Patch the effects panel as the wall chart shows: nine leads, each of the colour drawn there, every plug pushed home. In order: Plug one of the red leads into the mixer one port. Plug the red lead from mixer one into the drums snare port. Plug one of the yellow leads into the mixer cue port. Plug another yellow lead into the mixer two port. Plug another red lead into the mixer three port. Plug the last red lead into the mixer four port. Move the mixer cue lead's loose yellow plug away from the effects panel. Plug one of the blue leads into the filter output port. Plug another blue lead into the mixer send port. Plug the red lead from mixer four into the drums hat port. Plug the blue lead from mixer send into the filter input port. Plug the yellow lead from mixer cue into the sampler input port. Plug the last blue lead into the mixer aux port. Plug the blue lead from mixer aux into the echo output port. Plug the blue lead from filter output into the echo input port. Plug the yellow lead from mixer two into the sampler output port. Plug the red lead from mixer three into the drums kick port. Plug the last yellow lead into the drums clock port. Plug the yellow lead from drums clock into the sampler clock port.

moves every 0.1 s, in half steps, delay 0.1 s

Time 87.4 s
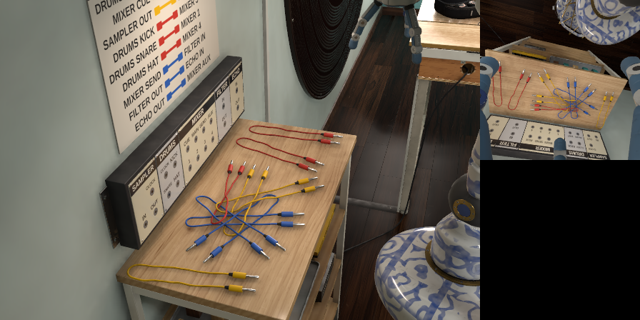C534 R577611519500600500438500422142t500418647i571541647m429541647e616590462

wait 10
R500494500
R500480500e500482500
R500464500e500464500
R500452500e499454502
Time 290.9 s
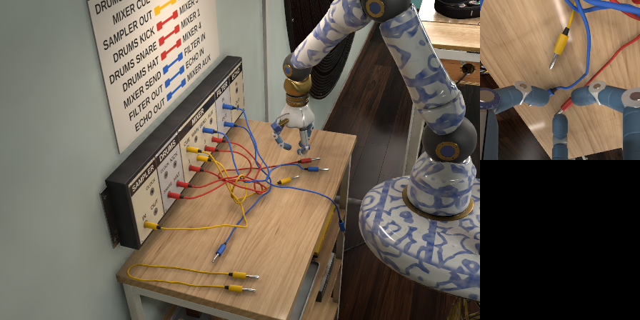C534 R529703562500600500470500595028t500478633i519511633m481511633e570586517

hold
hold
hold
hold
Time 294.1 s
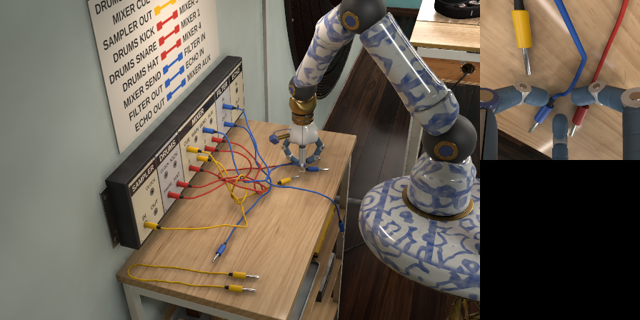C534 R534722568500600500511500599028t500478632i519511633m481511633e559595525

hold
R500502500
hold
hold
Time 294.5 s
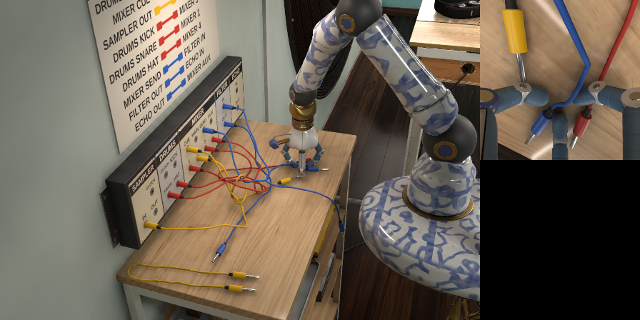C534 R533725568500600500511500599028t500478632i519511633m481511633e558597526

hold
R501498498502502513500t500502500i498500500m501499500
R503496499503504527500t500506500i495498500m504497500
R505494498504504534500
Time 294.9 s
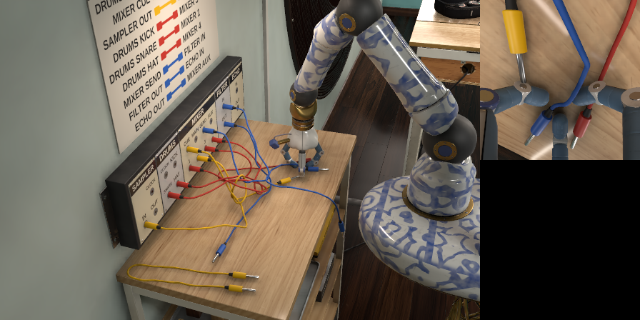C534 R533725568497600501512500599028t500478633i519511633m481511633e560596527

R503494499505502532500t500504500i495497499m504497500
R501496498503500523500t500503500i495497499m505498500
R503498499501498514500t500503500i495497500m505498500
R500500500501498507500t500504500i496497500m505498500
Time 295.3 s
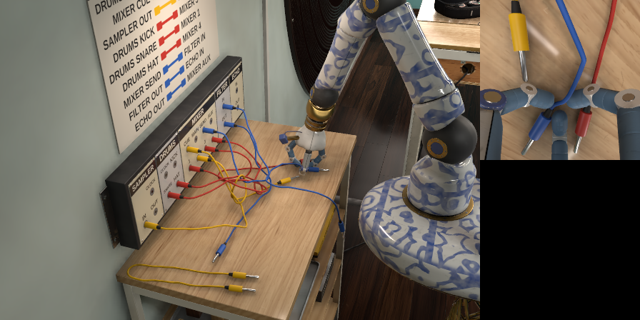C534 R533724568476597504514500599015t500484633i513508633m486508633e574592536

Rt500504500i496497500m505497500
Rt500505500i495497500m504497500
Rt500505500m505497500
Rt500505499i494497499m505497499
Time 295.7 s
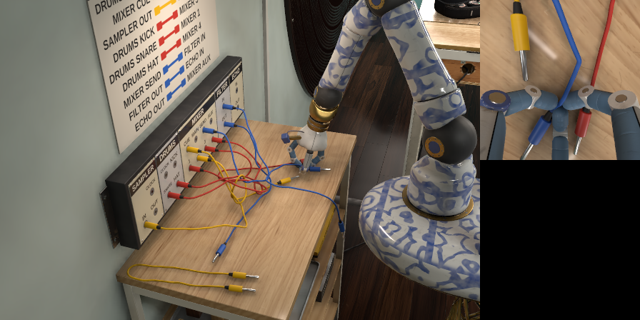C534 R533724568473596504513500599006t500489633i509505634m491505633e577592538

Rt500501499i498499499m506496499
R500502500t500503498i496498497m504497497
R500500500t500506496i493496494m506496494
R500494500m507496494
